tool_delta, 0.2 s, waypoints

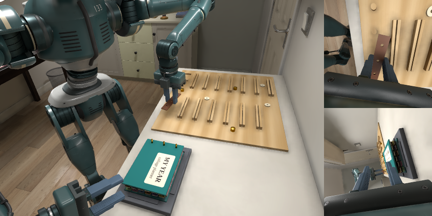R -123 416 304, 77 14 63, -7 99 -14, 40. L 11 466 744, 4 100 5, 86 -1 -52, 23. Base. Camera 521, -3 56 83, 100 6 0

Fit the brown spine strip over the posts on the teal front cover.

R500500500 L457524473499499537477 B500500500
